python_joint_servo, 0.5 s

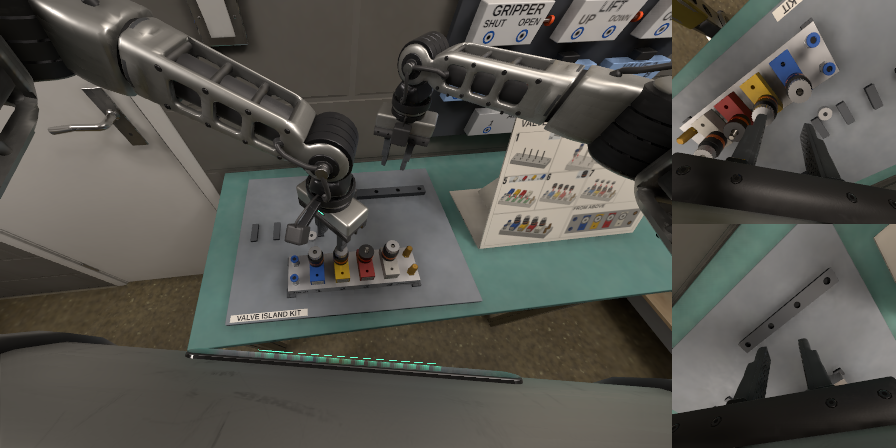R joints 83 22 -89 72 -95 87 68, 530 -106 964, 0 0 -100, -30 -95 0, 34. L joints 102 17 -115 116 -89 66 -123, 325 26 950, 0 0 -100, 64 77 0, 41. Torso joints 471. Base. Head 4 57. Camera 110 5 1330, 54 4 -84, 7 -100 0
right.servo_j([1.454, 0.380, -1.556, 1.257, -1.663, 1.512, 1.183])
right.gripper.move(0.034)
left.servo_j([1.777, 0.290, -2.005, 2.027, -1.553, 1.150, -2.146])
left.gripper.move(0.041)
torso.move(0.471)
base.move(0.000, 0.000, 0.000)
head.move(0.067, 0.998)

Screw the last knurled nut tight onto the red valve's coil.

right.servo_j([1.458, 0.381, -1.554, 1.258, -1.661, 1.517, 1.184])
left.servo_j([1.801, 0.368, -2.034, 1.997, -1.524, 1.142, -1.222])
torso.move(0.468)
